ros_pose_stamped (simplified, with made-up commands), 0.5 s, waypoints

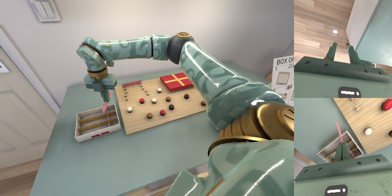R 585 -212 892, 2 0 -100, -76 -65 -1, 0. L 551 201 899, 0 -1 -100, -45 -89 1, 38. Base. Head -46 42. Camera 188 -61 1239, 51 -54 -67, -72 -69 0
right_pose: {position: {x: 0.5851, y: -0.2122, z: 0.8917}, orientation: {x: -0.907, y: 0.420, z: -0.008, w: 0.005}}
right_gripper: {position: 0.0005}
left_pose: {position: {x: 0.5507, y: 0.2013, z: 0.8988}, orientation: {x: 0.973, y: -0.229, z: 0.000, w: 0.003}}
left_gripper: {position: 0.0382}
base: {forward: 0.0000, left: 0.0000, turn_left: 0.000}
head: {pan: -0.810, tilt: 0.727}

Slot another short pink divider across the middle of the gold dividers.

right_pose: {position: {x: 0.5632, y: -0.1399, z: 0.8693}, orientation: {x: -0.975, y: 0.221, z: -0.005, w: 0.004}}
left_pose: {position: {x: 0.5504, y: 0.2010, z: 0.8991}, orientation: {x: 0.975, y: -0.224, z: -0.001, w: 0.004}}
base: {forward: 0.0000, left: 0.0001, turn_left: 0.001}
head: {pan: -0.808, tilt: 0.727}
